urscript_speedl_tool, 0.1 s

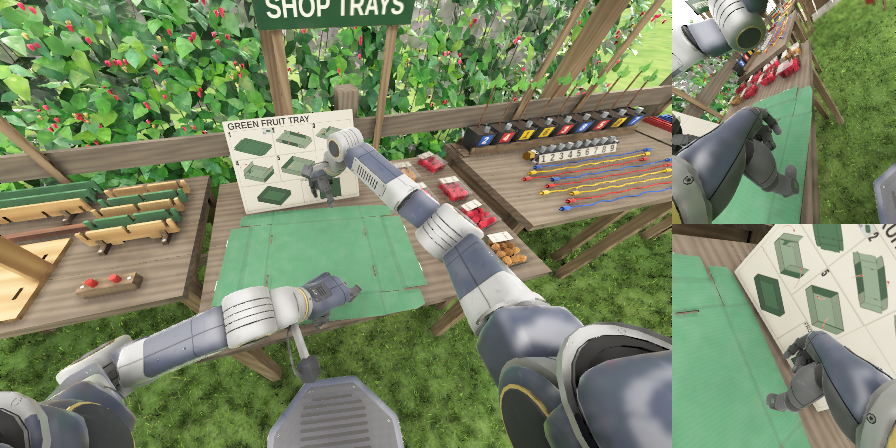R -44 497 544, 10 99 -11, -65 14 74, 42, tips 15 7 125, 15 86 126, 6 43 73, -10 40 65, -21 39 59. L 7 509 189, 15 98 11, -79 19 -58, 35, tips 16 -12 111, 15 -81 113, 6 -44 74, -10 -40 66, -22 -39 60. Base. Head -6 49. Camera 579, 0 75 66, 100 0 0

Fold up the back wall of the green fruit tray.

speedl(in_tool([-0.023, 0.053, 0.158, 0.00, 0.00, 0.00]), a=5) # right
rq_move(124) # right
set_thumb([0.000, 0.000, 0.000]) # right
set_index([0.000, 0.000, 0.000]) # right
set_middle([0.000, 0.000, 0.000]) # right
set_ring([0.000, 0.000, 0.000]) # right
set_little([0.000, 0.000, 0.000]) # right
speedl(in_tool([0.081, -0.033, 0.049, 0.07, -0.03, 0.12]), a=5) # left
rq_move(178) # left
set_thumb([0.001, -0.008, 0.010]) # left
set_index([0.001, 0.017, 0.011]) # left
set_middle([0.000, 0.000, 0.000]) # left
set_ring([0.000, 0.000, 0.000]) # left
set_little([0.000, 0.000, 0.000]) # left
set_base([0.000, 0.000, 0.00])
set_head([0.00, 0.00])
